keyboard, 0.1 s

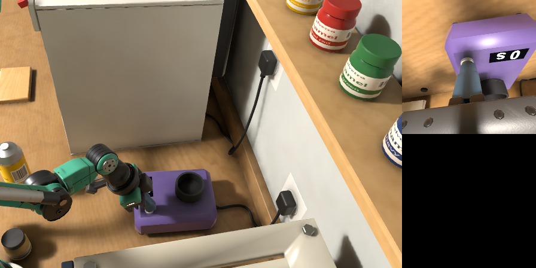R -31 680 395, 42 90 8, -20 0 98, 0. Camera 764, 8 75 65, 99 -10 0

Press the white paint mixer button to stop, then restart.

-
